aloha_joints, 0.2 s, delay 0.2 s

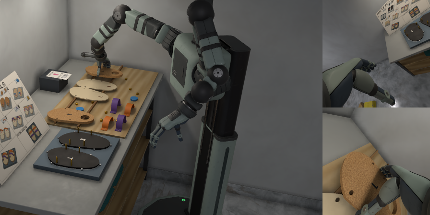R joints 116 45 -17 77 39 -17 59, 307 -663 56, -1 2 -100, -55 -84 -1, 81, tips 13 -21 98, 18 99 97, 3 98 101, -10 97 98. L joints 159 2 -75 134 -57 -13 -44, 327 415 297, -1 -1 -100, -100 -1 1, 81, tips 13 10 103, 18 -89 104, 3 -90 105, -11 -90 102. Torso joints 764. Base. Camera 787 1488 1051, -33 -82 -48, -94 32 9
[2.768, 0.032, -1.306, 2.331, -0.991, -0.223, -0.767, 1.00, 0.013, 0.010, 0.103, 0.018, -0.089, 0.104, 0.003, -0.090, 0.105, -0.011, -0.090, 0.102, 2.023, 0.788, -0.292, 1.343, 0.688, -0.295, 1.021, 1.00, 0.013, -0.021, 0.098, 0.018, 0.099, 0.097, 0.003, 0.098, 0.101, -0.010, 0.097, 0.098, 0.764, 0.000, 0.000, 0.000]

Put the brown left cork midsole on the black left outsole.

[2.770, 0.030, -1.308, 2.333, -0.991, -0.224, -0.768, 1.00, 0.013, 0.010, 0.103, 0.018, -0.089, 0.104, 0.003, -0.089, 0.105, -0.011, -0.090, 0.102, 2.024, 0.789, -0.294, 1.343, 0.688, -0.294, 1.021, 1.00, 0.011, -0.011, 0.102, 0.017, 0.091, 0.101, 0.003, 0.089, 0.103, -0.010, 0.091, 0.100, 0.764, 0.056, 0.102, -0.003]
